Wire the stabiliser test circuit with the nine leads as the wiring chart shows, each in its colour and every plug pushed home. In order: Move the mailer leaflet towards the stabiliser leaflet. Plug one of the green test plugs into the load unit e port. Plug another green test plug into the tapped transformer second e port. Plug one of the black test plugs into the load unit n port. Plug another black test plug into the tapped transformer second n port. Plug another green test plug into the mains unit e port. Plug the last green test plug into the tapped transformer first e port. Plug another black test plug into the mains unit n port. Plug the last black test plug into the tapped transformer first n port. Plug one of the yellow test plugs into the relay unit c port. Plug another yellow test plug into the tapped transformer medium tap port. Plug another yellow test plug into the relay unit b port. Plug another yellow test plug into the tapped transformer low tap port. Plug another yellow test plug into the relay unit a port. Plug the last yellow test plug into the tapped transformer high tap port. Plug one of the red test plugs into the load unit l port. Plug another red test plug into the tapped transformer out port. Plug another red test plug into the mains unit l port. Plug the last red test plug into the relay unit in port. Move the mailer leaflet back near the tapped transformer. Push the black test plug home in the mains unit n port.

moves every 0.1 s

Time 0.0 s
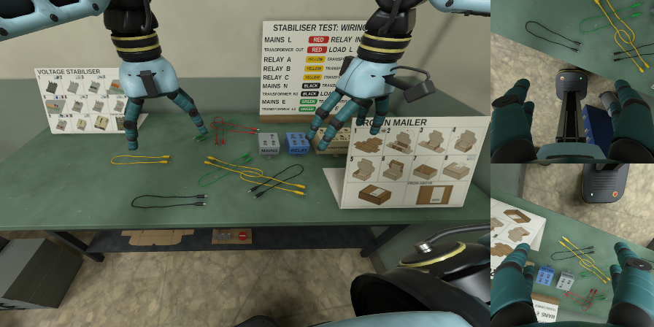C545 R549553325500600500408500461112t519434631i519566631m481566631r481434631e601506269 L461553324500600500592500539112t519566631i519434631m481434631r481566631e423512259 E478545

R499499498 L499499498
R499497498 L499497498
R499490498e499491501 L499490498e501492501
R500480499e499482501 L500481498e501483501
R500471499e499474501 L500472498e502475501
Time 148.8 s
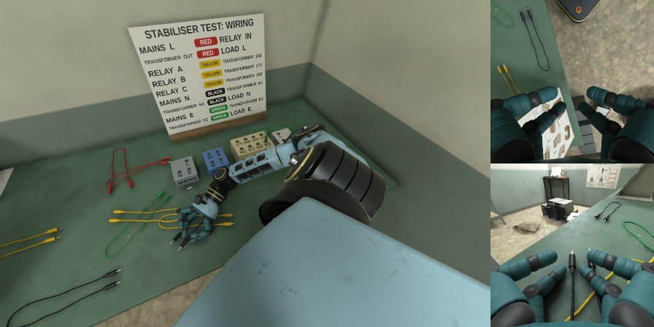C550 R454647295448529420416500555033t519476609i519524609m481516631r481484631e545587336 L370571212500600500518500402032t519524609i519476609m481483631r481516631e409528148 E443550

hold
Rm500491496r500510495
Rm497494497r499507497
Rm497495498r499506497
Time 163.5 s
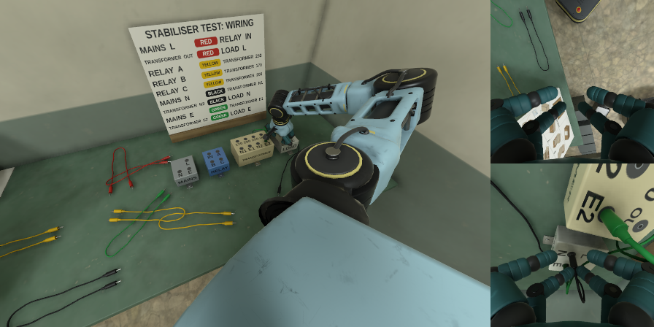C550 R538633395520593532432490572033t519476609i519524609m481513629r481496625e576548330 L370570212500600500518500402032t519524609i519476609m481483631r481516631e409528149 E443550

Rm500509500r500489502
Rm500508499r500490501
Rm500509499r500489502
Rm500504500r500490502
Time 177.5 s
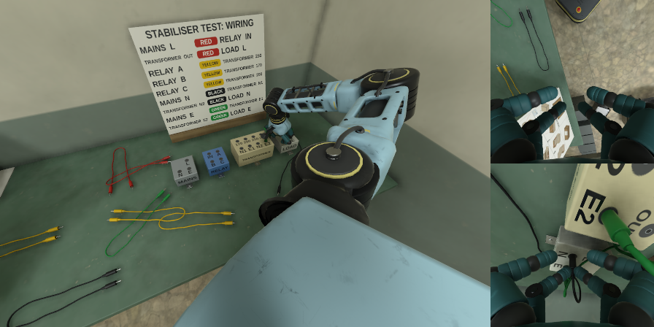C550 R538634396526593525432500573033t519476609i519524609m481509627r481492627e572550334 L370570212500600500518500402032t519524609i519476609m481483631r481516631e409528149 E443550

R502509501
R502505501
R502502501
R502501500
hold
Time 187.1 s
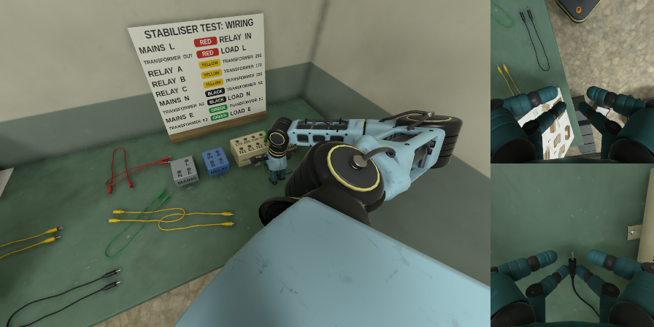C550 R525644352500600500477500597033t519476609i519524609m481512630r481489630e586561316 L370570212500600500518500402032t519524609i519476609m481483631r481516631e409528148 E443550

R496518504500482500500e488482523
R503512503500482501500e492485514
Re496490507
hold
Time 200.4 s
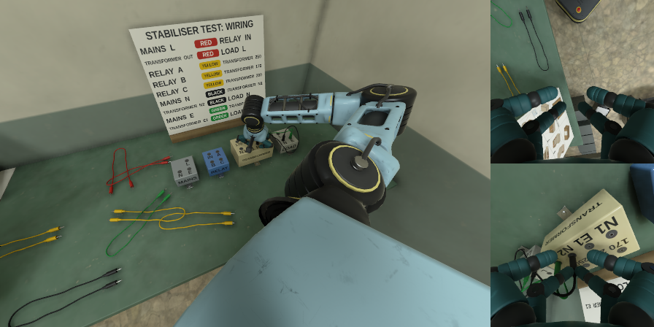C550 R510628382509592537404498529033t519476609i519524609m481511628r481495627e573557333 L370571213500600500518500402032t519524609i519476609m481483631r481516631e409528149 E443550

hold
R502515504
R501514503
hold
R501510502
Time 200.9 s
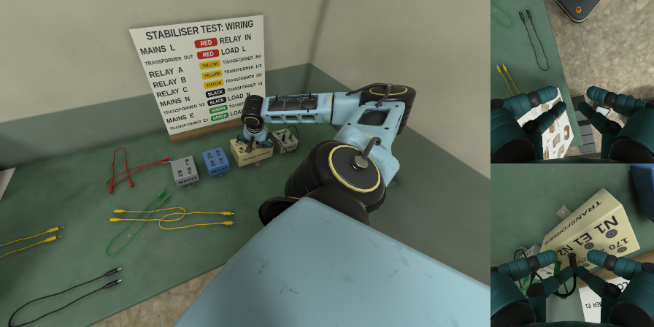C550 R510628383509592538404498529033t519476609i519524609m481511628r481495626e573557334 L370571213500600500518500402032t519524609i519476609m481483631r481516631e409528150 E443550

R502506501
hold
R502506501
hold
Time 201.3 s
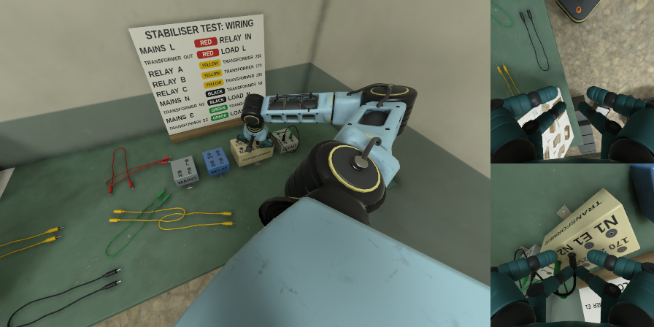C550 R510627382509593536404498529033t519476609i519524609m481511628r481494627e573557332 L370571212500600500518500402032t519524609i519476609m481483631r481516631e409528149 E443550

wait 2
R502508501
R503510501
R503512501
R504514501
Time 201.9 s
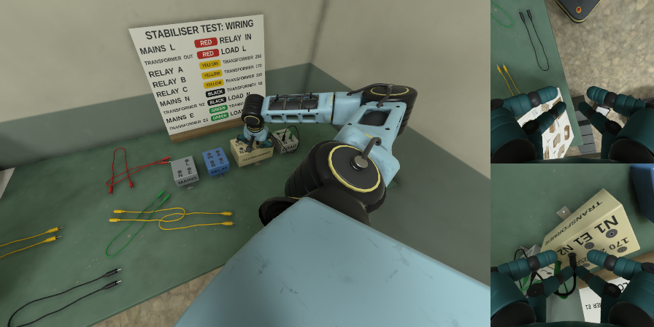C550 R510628382509593537404498529033t519476609i519524609m481512629r481495627e573557333 L370571212500600500518500402032t519524609i519476609m481483631r481516631e409528149 E443550

R504515502
R504515503
R503515504
R502514504
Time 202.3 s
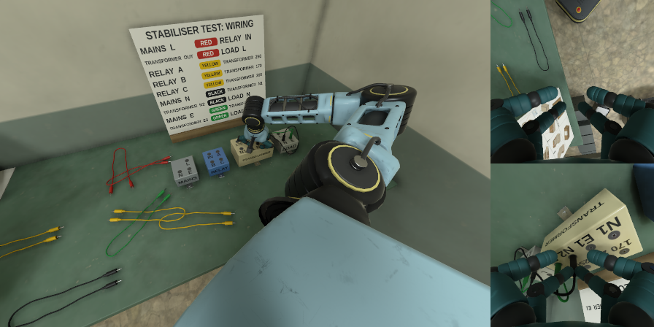C550 R511629382509593537404498528033t519476609i519524609m481511628r481494627e573557333 L370571213500600500518500402032t519524609i519476609m481483631r481516631e409528149 E443550

R500511502
R500511501
R501511500e498504501
R501510500
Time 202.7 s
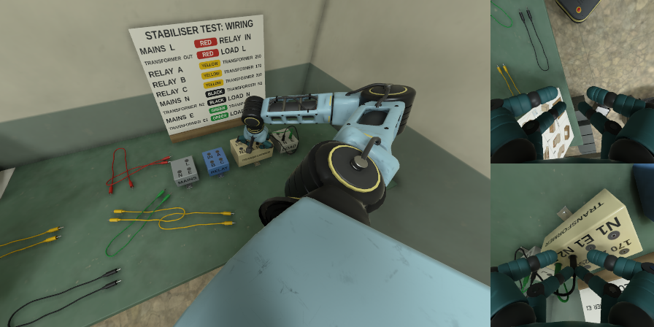C550 R510629382509592537404498529033t519476609i519524609m481511628r481495627e573557333 L370571213500600500518500402032t519524609i519476609m481483631r481516631e409528149 E443550

R502506500
R502502501
R502502501
R502502501
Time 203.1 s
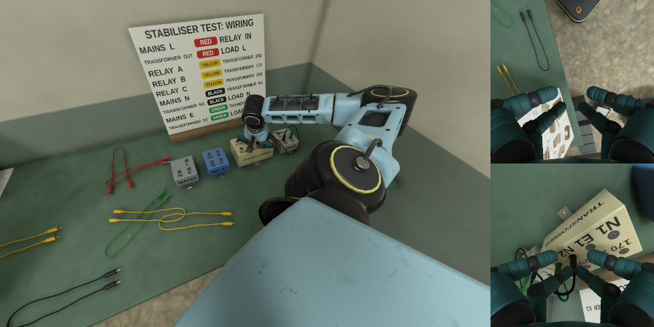C550 R511628381509593536404498529033t519476609i519524609m481511629r481494628e574558332 L370570212500600500518500402032t519524609i519476609m481483631r481516631e409528148 E443550

hold
hold
Rm500504500r500495501
Rm500508499r500491500
Rm500507498r500493498
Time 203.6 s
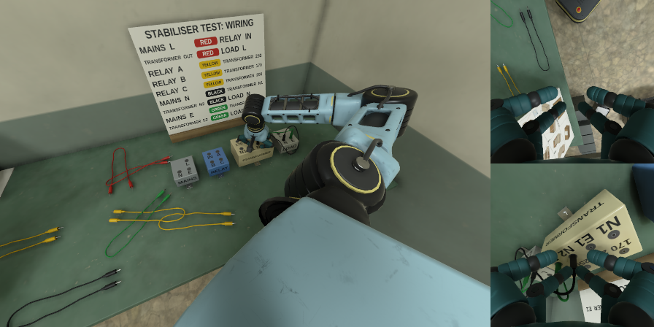C550 R511628381509593535404499529033t519476609i519524609m481512629r481493628e574558332 L370570212500600500518500402032t519524609i519476609m481483631r481516631e409528148 E443550

Rm500507498r500493498
Rm500504500r500492501
Rm500500502r500495503
Rm500497503r500499503
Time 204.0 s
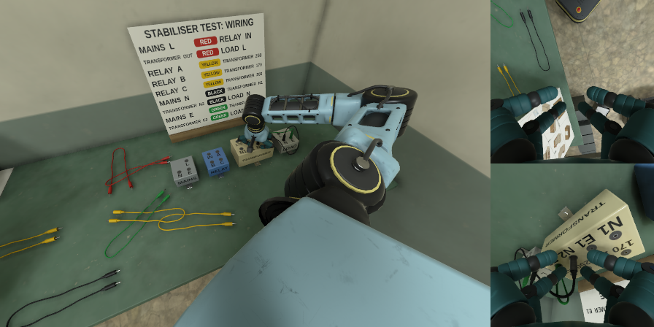C550 R511629381509593534404499529033t519476609i519524609m481520628r481483628e574558331 L370570212500600500518500402032t519524609i519476609m481483631r481516631e409528147 E443550

Rr500501503
Rm500498502r500501502
hold
hold
hold
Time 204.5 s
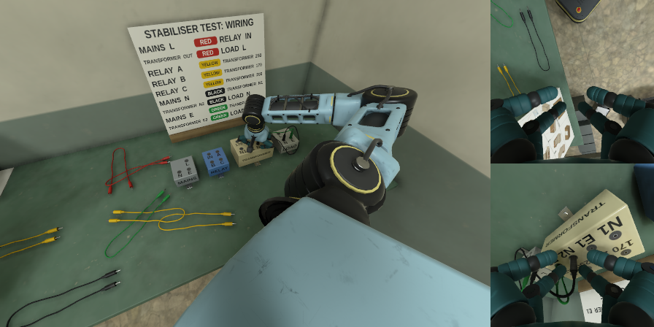C550 R511629381509593534404499529033t519476609i519524609m481517631r481483631e574558331 L370570212500600500518500402032t519524609i519476609m481483631r481516631e409528147 E443550

R499480498500499500500
R496460497499497500500
R488441493497494501500
R479433487494491501500
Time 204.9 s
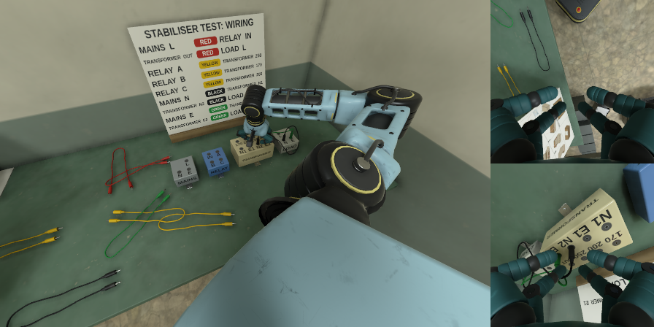C550 R510622380508594534404499527033t519476609i519524609m481517631r481483631e575557330 L370570212500600500518500402032t519524609i519476609m481483631r481516631e409528147 E443550

R466434480491487501500
R454440474489484501500
R447444471488482501500
R444445469488481500500
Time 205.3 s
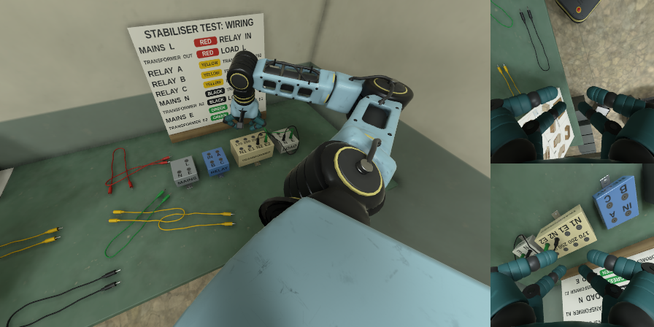C550 R497600373502597525401499511033t519476609i519524609m481517631r481483631e568554336 L370570212500600500518500402032t519524609i519476609m481483631r481516631e409528148 E443550

R443445468487481500500
R442445468487481499500
R441447467487481499500e444466522
R440451467488482499500
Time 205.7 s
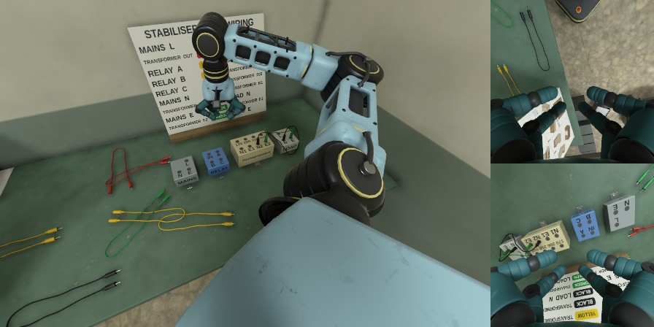C550 R481585365500599513400500494033t519476609i519524609m481517631r481483631e553546344 L370570212500600500518500402032t519524609i519476609m481483631r481516631e409528147 E443550

R439457467490484499500
R442466468491486498500
R457478476
R476489485
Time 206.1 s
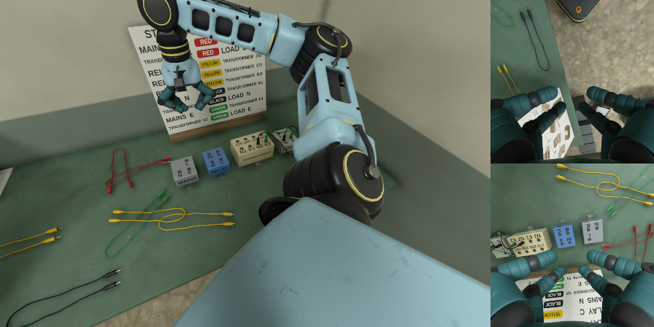C550 R461572354501600501403501475033t519476609i519524609m481517631r481483631e535536347 L370570212500600500518500402032t519524609i519476609m481483631r481516631e409528147 E443550

hold
hold
hold
hold
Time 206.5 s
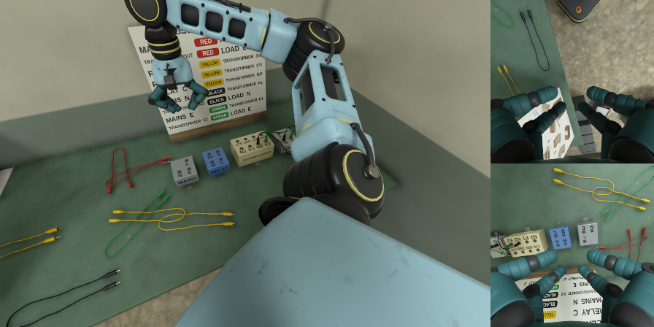C550 R459571352501600500403501474033t519476609i519524609m481517631r481483631e533535347 L370570212500600500518500402032t519524609i519476609m481483631r481516631e409528147 E443550

B500500499
B501498493
R501499499 B502496481
B504492467
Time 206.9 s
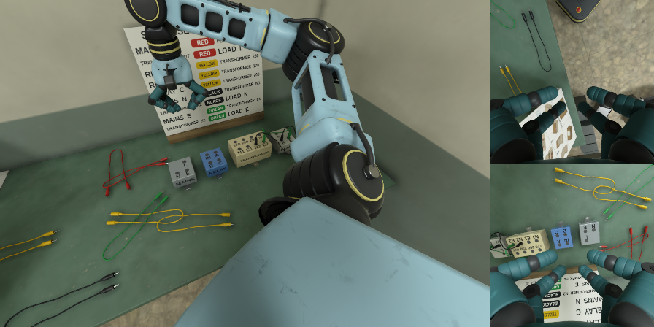C550 R459570352501600501403501474033t519476609i519524609m481517631r481483631e533535348 L370571212500600500518500402032t519524609i519476609m481483631r481516631e410528148 E443550

B506489454
B507486444
B508485435
B508483429
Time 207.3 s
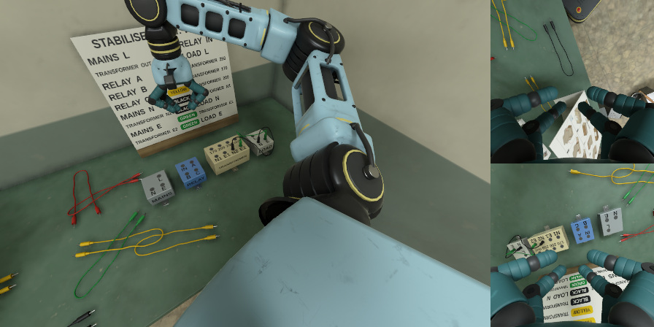C550 R459571352501600500403501474033t519476609i519524609m481517631r481483631e533535347 L370570212500600500518500402032t519524609i519476609m481483631r481516631e410528147 E443550

B508482425
B508482425
B508483426
B508484431
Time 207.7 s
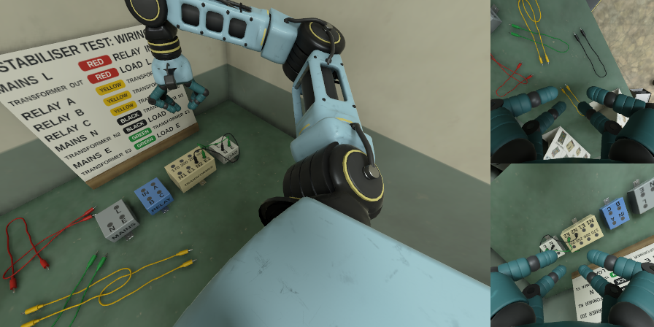C550 R459571352501600500403501474033t519476609i519524609m481517631r481483631e533535347 L370570212500600500518500402032t519524609i519476609m481483631r481516631e409528147 E443550

B508485439
B506488448
B505491459
B503494473
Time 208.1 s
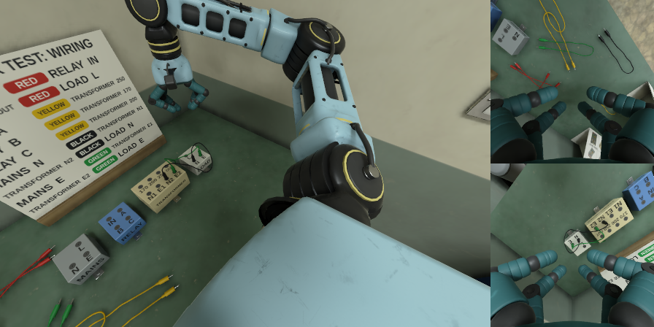C550 R459571352501600500403501474033t519476609i519524609m481517631r481483631e533535346 L370570212500600499518499402032t519524609i519476609m481483631r481516631e409528146 E443550

B502497487
hold
hold
hold
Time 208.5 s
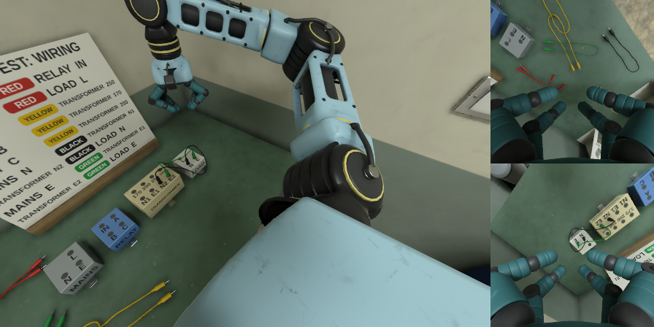C550 R459570352501600500403501474033t519476609i519524609m481517631r481483631e533535347 L370570212500600500518500402032t519524609i519476609m481483631r481516631e409528147 E443550

hold
hold
hold
hold
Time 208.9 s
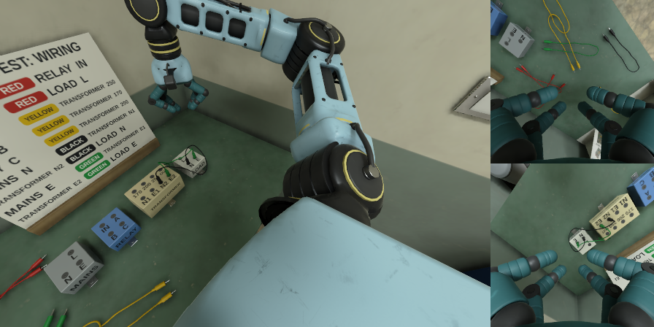C550 R459571352501600500403501474033t519476609i519524609m481517631r481483631e532535347 L370570212500600500518500402032t519524609i519476609m481483631r481516631e409528147 E443550

hold
E504504
E522522
E547548
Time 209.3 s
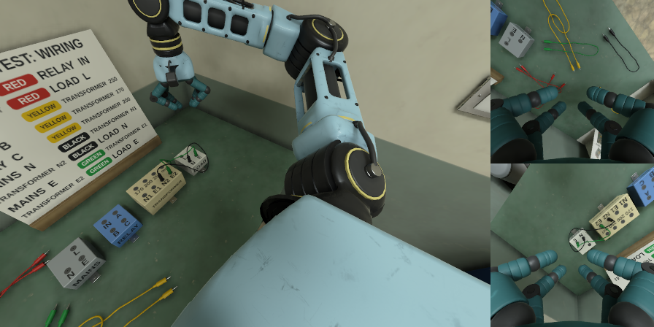C552 R462570353501600500403501476033t519476609i519524609m481517631r481483631e535534346 L370570215500600500515500401032t519524609i519476609m481483631r481516631e408527150 E444552

E566566
E563563
E542542
hold
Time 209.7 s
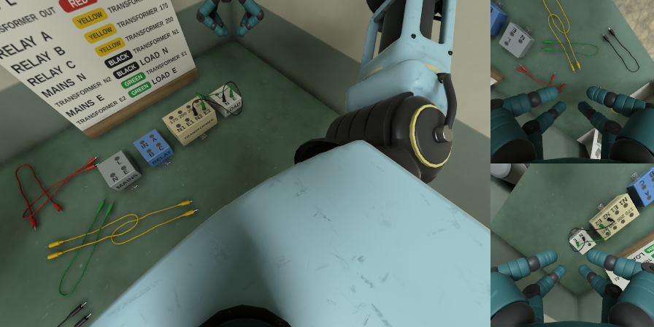C566 R494565363501600500400501501033t519476609i519524609m481517631r481483631e563529338 L371565252500600500491500400032t519524609i519476609m481483631r481516631e391522179 E458566

hold
hold
hold
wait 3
Le496510503
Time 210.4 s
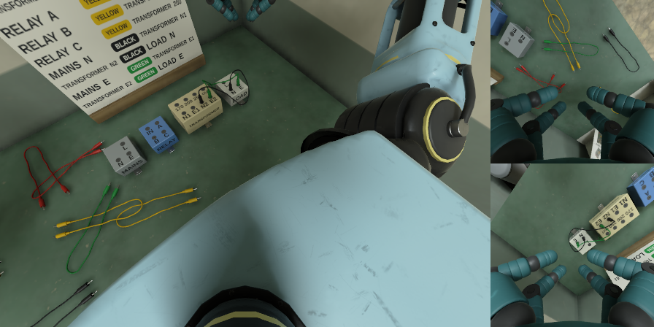C568 R497565364501600500400501503033t519476609i519524609m481517631r481483631e566529337 L371564256500600500488500401032t519524609i519476609m481483631r481516631e390522183 E460568

Le493519504
Le491526506
Le492526506
Le492528508
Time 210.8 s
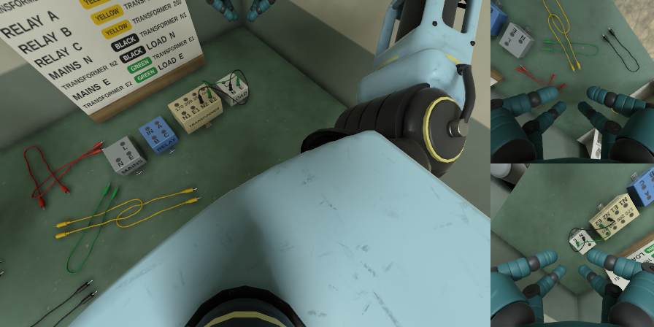C568 R497565364501600500400501503033t519476609i519524609m481517631r481483631e566529337 L371564256500600500488500401032t519524609i519476609m481483631r481516631e387529184 E460568

Le493528509
Le494527509
L501500499e495526510
L502501500500497498500e496524511
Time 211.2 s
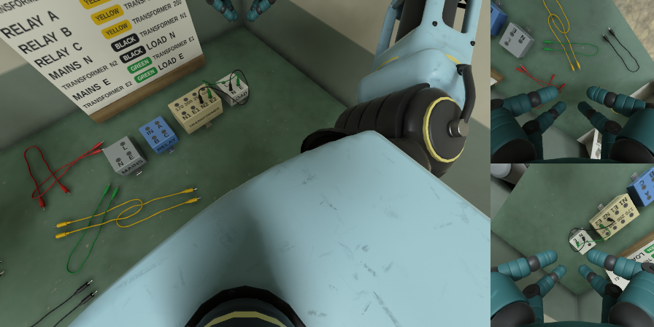C568 R497565364501600500400501503033t519476609i519524609m481517631r481483631e566529337 L371564256500600500488500401032t519524609i519476609m481483631r481516631e385537186 E460568

L506506504500488490500e496520516
L510512509500477480500
L514520514501469473500
L516528516503465470500
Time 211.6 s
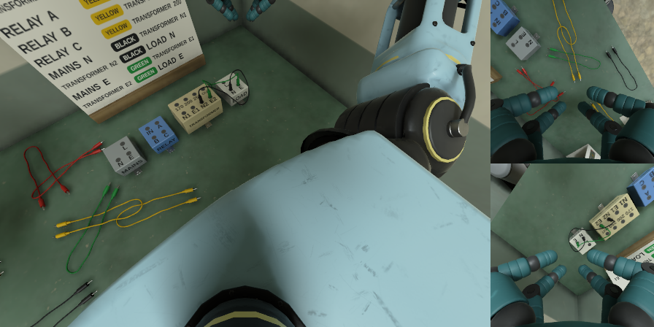C568 R497565364501600500400501503033t519476609i519524609m481517631r481483631e566529337 L374567259516599502507501400032t519524609i519476609m481483631r481516631e384543190 E460568

L516535516506464470500
L516540514510463470500
L514544511513463471500
L513548509516463473500
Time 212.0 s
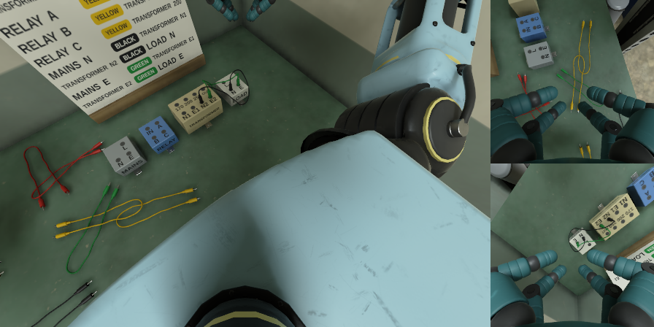C568 R497565364501600500400501503033t519476609i519524609m481517631r481483631e566529337 L379579264543588522545500411032t519524609i519476609m481483631r481516631e386549184 E460568

L512551508519463474500
L513553507521463476500
L514555506523463478500
L513554505523465482500
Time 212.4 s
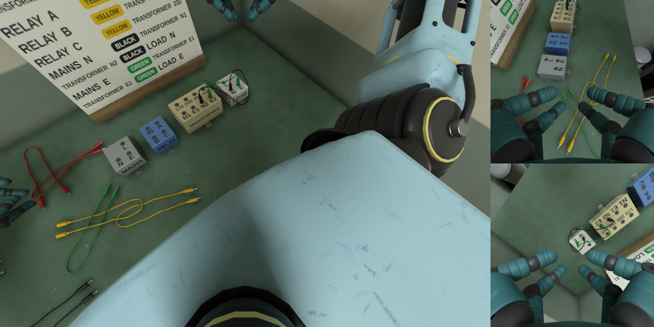C568 R497565364501600500400501503033t519476609i519524609m481517631r481483631e566529337 L384595269549566556576500435032t519524609i519476609m481483631r481516631e391553169 E460568

L510545503519472488500
L507534501513479493500
L506525500509486496500
L506520501507489497500
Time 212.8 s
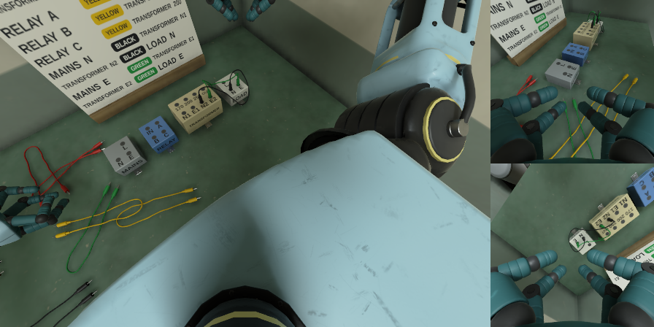C568 R497565364501600500400501503033t519476609i519524609m481517631r481483631e566529338 L386607271538550578590500456032t519524609i519476609m481483631r481517631e394552162 E460568

L506518501507491498500
L507517501506492498500
L508517503506493498500
L508518503506492498500e505518497
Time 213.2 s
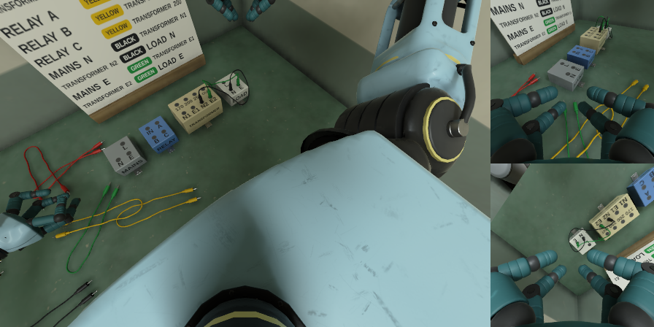C568 R497565364501600500400501503033t519476609i519524609m481517631r481483631e566529338 L388613272532543584593500464032t519524609i519476609m481483631r481516631e395553162 E460568

L511530505508490497500e513540495
L515546506511486496500e526563492
L514555504511485497500e536574493
L510555500508487498500e539569496
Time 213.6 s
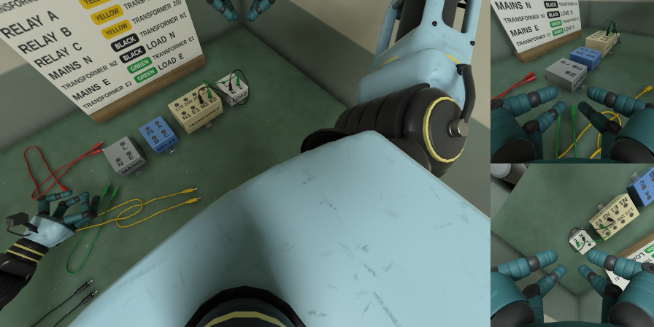C568 R497565364501600500400501503033t519476609i519524609m481517631r481483631e566529337 L392624275524533591597500475032t519524609i519476609m481483631r481517631e400569161 E460568

L506542498505491499500e532550499
L504525498e520529501
hold
hold
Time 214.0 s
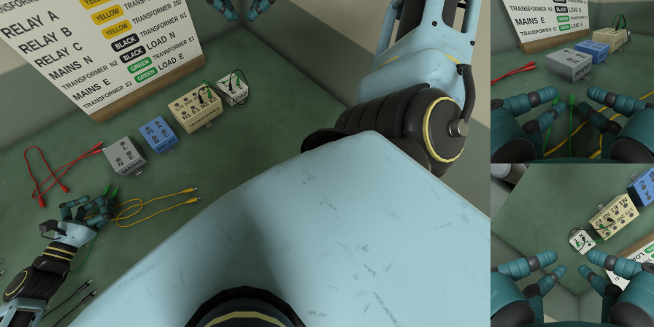C568 R497565364501600500400501503033t519476609i519524609m481517631r481483631e566529338 L393634275517528594598500482032t519524609i519476609m481483631r481517631e408581161 E460568

L501501500
hold
hold
L501504504499502500500
L501511510499504500500e500513514
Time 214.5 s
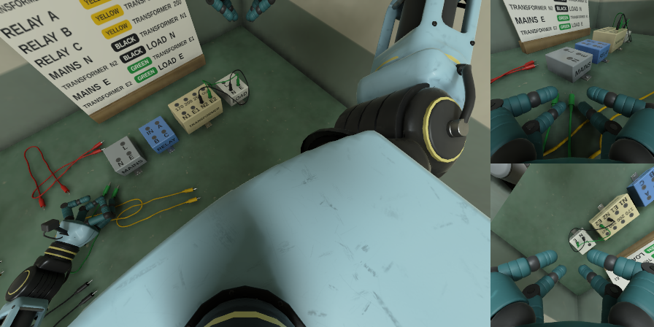C568 R497565364501600500400501503033t519476609i519524609m481517631r481483631e566529338 L393635275517529594598500482032t519524609i519476609m481483631r481517631e408582161 E460568

L501515512499505500500e503519517
L501517508
L501513503
hold
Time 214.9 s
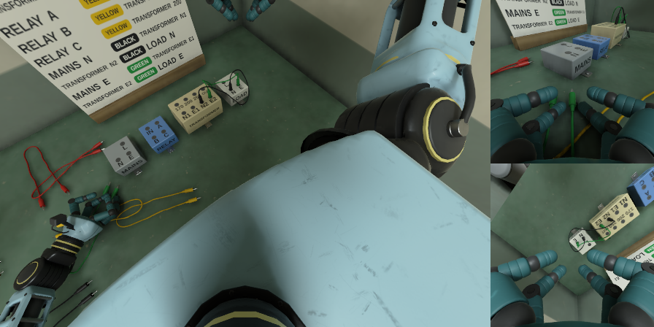C568 R497565364501600500400501503033t519476609i519524609m481517631r481483631e566529337 L393640278521529593598500478032t519524609i519476609m481483631r481517631e410587165 E460568

hold
L501502499m500500501r500500501
Lr500501501
hold
